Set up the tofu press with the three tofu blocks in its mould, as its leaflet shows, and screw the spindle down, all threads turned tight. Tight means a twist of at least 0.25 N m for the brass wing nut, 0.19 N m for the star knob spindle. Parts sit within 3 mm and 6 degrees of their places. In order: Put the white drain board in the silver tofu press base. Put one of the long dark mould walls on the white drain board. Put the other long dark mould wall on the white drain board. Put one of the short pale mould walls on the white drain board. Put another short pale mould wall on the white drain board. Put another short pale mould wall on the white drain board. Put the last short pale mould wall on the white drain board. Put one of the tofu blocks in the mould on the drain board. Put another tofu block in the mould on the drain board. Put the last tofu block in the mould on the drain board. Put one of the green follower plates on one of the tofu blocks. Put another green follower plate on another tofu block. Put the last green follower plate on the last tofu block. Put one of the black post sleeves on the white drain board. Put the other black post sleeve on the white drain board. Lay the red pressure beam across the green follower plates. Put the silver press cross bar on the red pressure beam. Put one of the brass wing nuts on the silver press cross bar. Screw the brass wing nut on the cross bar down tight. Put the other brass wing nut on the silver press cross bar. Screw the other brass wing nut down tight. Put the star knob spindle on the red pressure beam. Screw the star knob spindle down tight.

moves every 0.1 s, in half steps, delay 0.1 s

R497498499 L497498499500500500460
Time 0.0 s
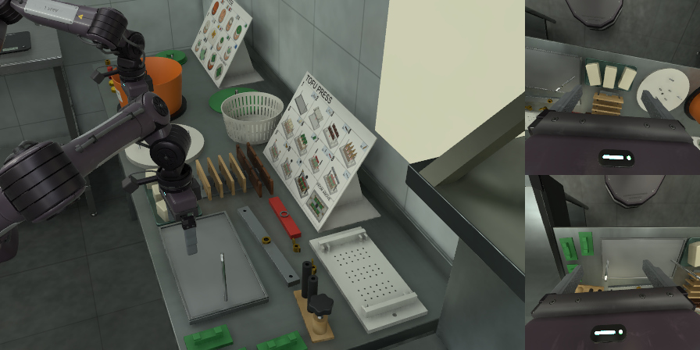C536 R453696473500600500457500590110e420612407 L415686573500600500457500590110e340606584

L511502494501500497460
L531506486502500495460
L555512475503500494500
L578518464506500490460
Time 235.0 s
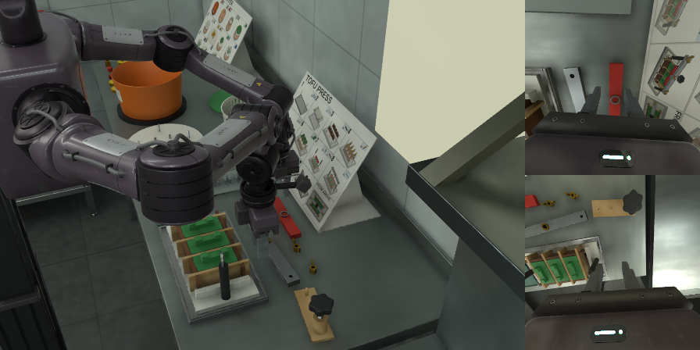C536 R495697461500600500534500406034e468606397 L506740558499600501595501532042e441638570

L499510503
hold
hold
hold
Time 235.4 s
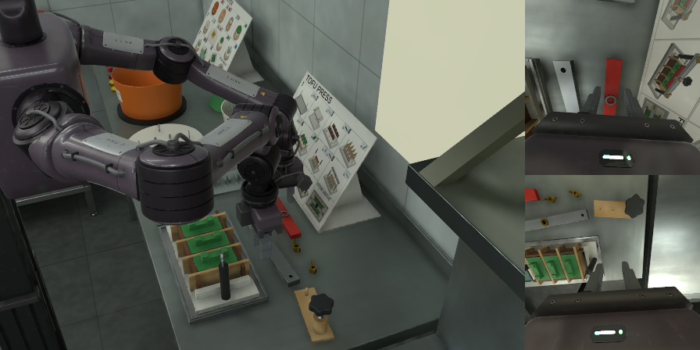C536 R495697461500600500535500406034e468606397 L507743558499600500594501534042e441639568

hold
hold
L492496502
L489496506
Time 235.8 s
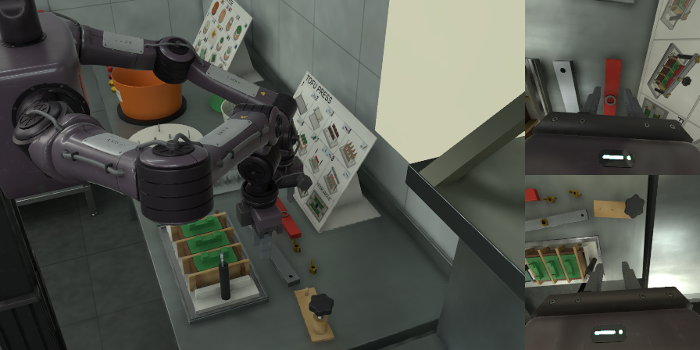C536 R495697461500600500535500406034e468606397 L507743558499600500594500534042e441639569

hold
hold
hold
hold
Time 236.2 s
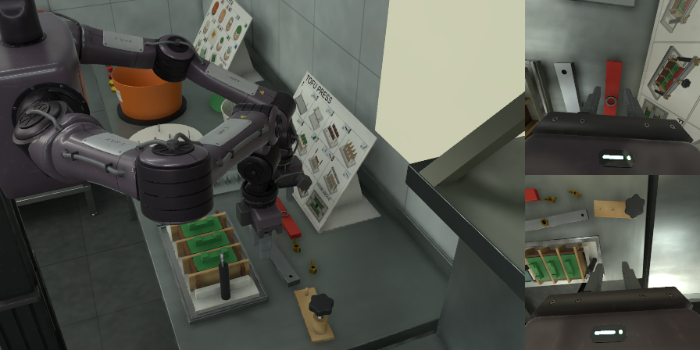C536 R495697461500600500535500406034e468606397 L506742559500600500594500534042e441639570

L493504499
L493512499
L495518498
L495522498
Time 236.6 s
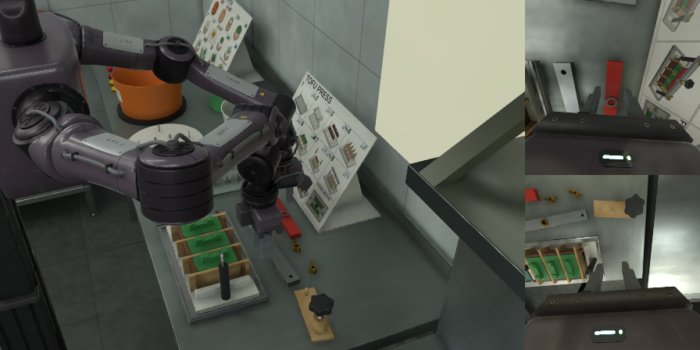C536 R495697461500600500535500406034e468606397 L506744559500600500594500534042e441641568

L493524499
L494522501
L494516501
L494508501
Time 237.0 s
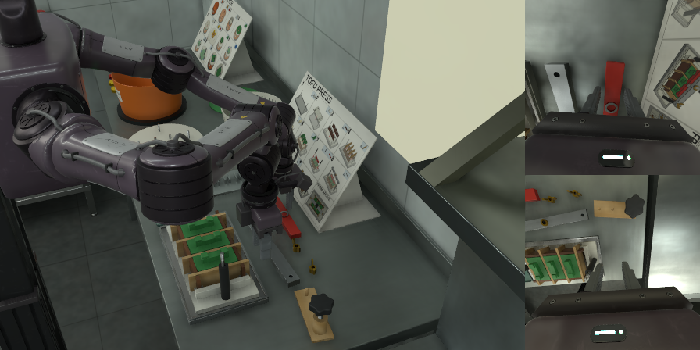C536 R495697461500600500535500406034e468606397 L507750558499600500594501534042e441645561

L493502499
Le499498498
hold
L493496504502500499475
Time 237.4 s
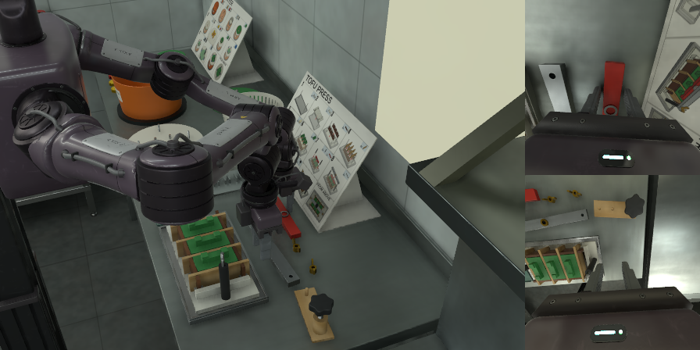C536 R495697461500600500535500406034e468606397 L507751558500600500594500534042e441645561

hold
hold
hold
hold
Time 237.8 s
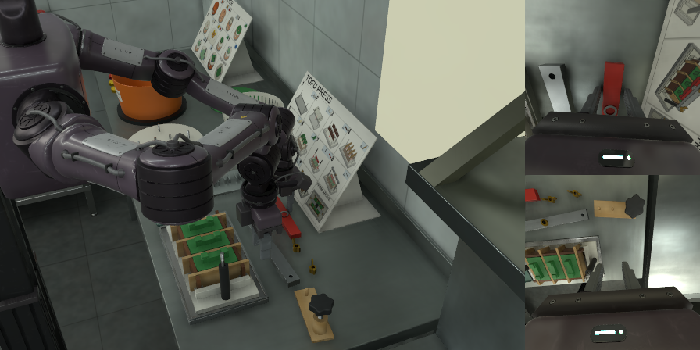C536 R495697461500600500535500406034e468606397 L507751558500600501594500534033e441645561

hold
hold
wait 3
L489498501
hold
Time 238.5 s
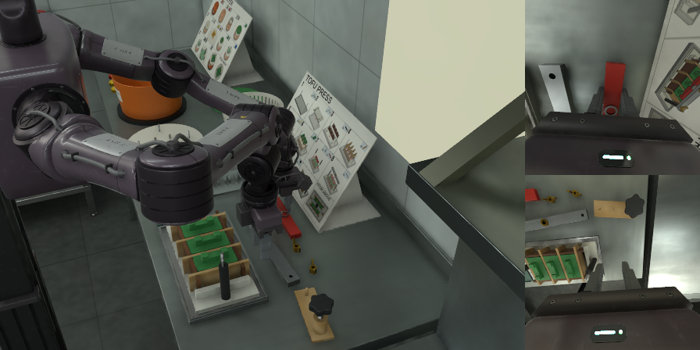C536 R495697461500600500535500406034e468606397 L507751558500600501594500534029e441645562

hold
hold
L491480500
L488460499
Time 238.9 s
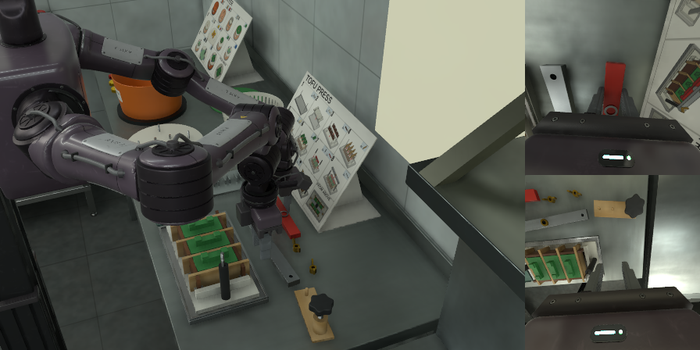C536 R495697461500600500535500406034e468606397 L506751558500600501594500534029e441643565

L486434496
L477416487
L467408477
L455414463
